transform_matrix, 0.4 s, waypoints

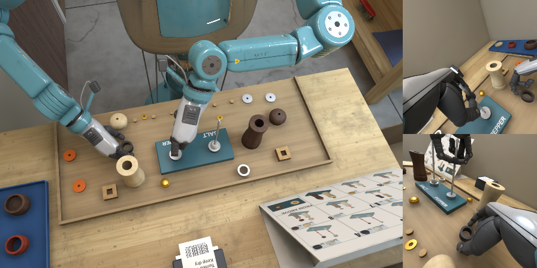R 386 -258 29, -13 40 -91, 96 29 0, 29, tips 15 16 124, 16 77 125, 6 44 75. L 449 -125 141, -6 -24 -97, -95 30 -1, 7, tips 18 -31 106, 18 -62 108, 6 -44 63. Base. Camera 735 -155 819, -39 13 -91, 24 97 4
right matrix: -0.266 0.956 -0.127 0.386 0.867 0.294 0.402 -0.258 0.422 -0.003 -0.907 0.029; gripper: 0.029; thumb: 0.015 0.016 0.124; index: 0.016 0.077 0.125; middle: 0.006 0.044 0.075
left matrix: -0.297 -0.953 -0.063 0.449 -0.923 0.303 -0.238 -0.125 0.246 -0.013 -0.969 0.141; gripper: 0.007; thumb: 0.018 -0.031 0.106; index: 0.018 -0.062 0.108; middle: 0.006 -0.044 0.063
base: 0.000 0.000 0.000

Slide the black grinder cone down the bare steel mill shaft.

right thumb: 0.015 0.017 0.124; middle: 0.006 0.043 0.074
left matrix: -0.285 -0.953 -0.099 0.448 -0.885 0.302 -0.354 -0.127 0.367 -0.014 -0.930 0.088; gripper: 0.003; thumb: 0.018 -0.032 0.105; index: 0.019 -0.057 0.106; middle: 0.006 -0.045 0.063
